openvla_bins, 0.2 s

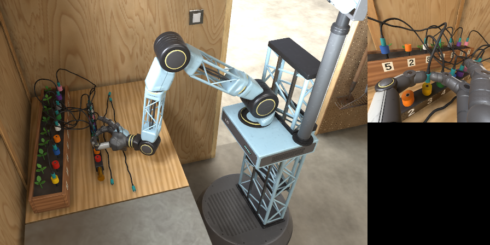R -418 63 1590, -96 -11 25, 27 -63 73, 5, tips 0 -16 158, 30 94 177, 0 12 160, -30 93 177. Base. Camera 2073, 2 -75 -66

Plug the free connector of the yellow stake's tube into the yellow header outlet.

128 132 131 128 128 128 0 128 128 128 128 128 128 128 128 128 128 128 128 128 128 128
